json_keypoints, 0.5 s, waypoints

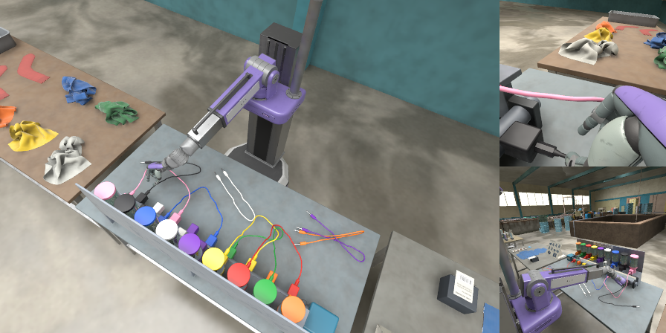R 768 -181 91, 54 0 -84, 2 -100 1, 10, tips 15 28 122, 15 68 123, 6 36 85, -9 31 78, -19 32 70. Base. Camera 1140 566 1309, -50 -26 -83, -54 84 6
{"arm": {"points": [703.3, -181.2, 192.4, 767.9, -166.1, 91.3, 768.4, -195.9, 91.5], "thumb": [15.0, 27.5, 121.8], "index": [14.9, 68.4, 122.9], "middle": [6.3, 36.4, 84.8], "ring": [-8.6, 31.5, 78.0], "little": [-18.6, 32.2, 69.9]}, "base": [0.0, 0.0, 0.000]}

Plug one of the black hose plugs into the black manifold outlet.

{"arm": {"points": [642.9, -214.4, 252.1, 710.7, -223.8, 152.5, 699.4, -251.0, 151.8], "thumb": [14.9, 27.8, 121.8], "index": [14.8, 67.6, 122.9], "middle": [6.3, 36.2, 87.4], "ring": [-8.5, 31.1, 77.1], "little": [-18.0, 32.3, 70.6]}, "base": [-0.2, 0.0, 0.000]}
